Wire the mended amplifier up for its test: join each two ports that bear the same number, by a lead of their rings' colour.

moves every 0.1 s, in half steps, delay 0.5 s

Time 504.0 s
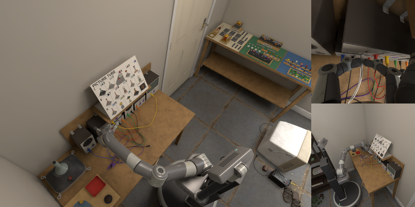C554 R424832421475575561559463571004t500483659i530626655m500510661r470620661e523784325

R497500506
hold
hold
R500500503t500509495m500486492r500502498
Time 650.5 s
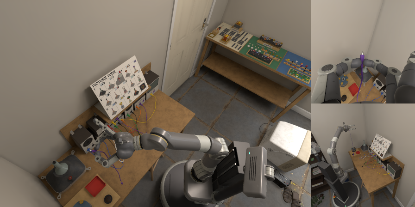C554 R449693327404526491487486598004t500483658i530626655m500510661r470625656e599727346

hold
hold
hold
hold
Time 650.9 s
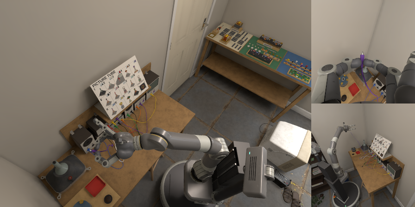C554 R449693327404526491487486598004t500483658i530626655m500510661r470625656e599727346

hold
hold
hold
hold
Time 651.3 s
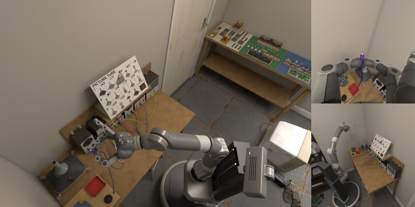C554 R449693327404526491487486598004t500483658i530626655m500510661r470625656e599727346

hold
hold
hold
hold
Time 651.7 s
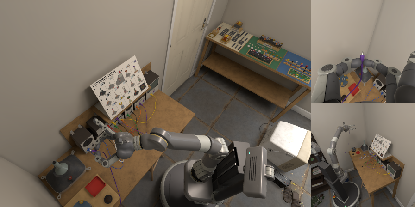C554 R449693327404526491487486598004t500483658i530626655m500510661r470625656e599727346

hold
hold
hold
hold
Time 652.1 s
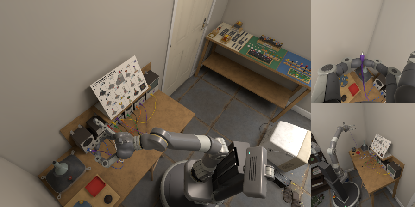C554 R449693327404526491487486598004t500483658i530626655m500510661r470625656e599727346

hold
hold
hold
hold
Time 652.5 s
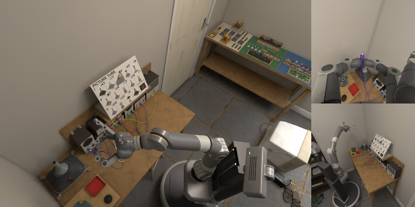C554 R449693327404526491487486598004t500483658i530626655m500510661r470625656e599727346

hold
hold
hold
hold
